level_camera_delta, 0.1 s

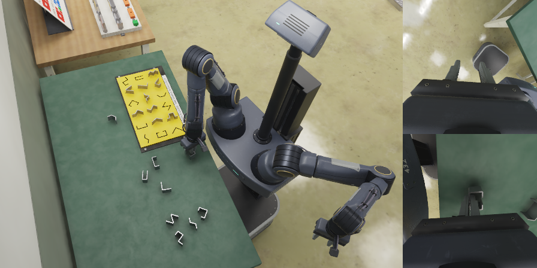R 41 1424 827, 0 100 1, -79 0 -61, 2. L 521 1260 367, 0 100 1, -91 0 41, 45. Base. Camera 1457, 5 84 54, 100 -6 0

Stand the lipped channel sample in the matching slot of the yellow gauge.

R498475501499502501498 L500500500 B500500500
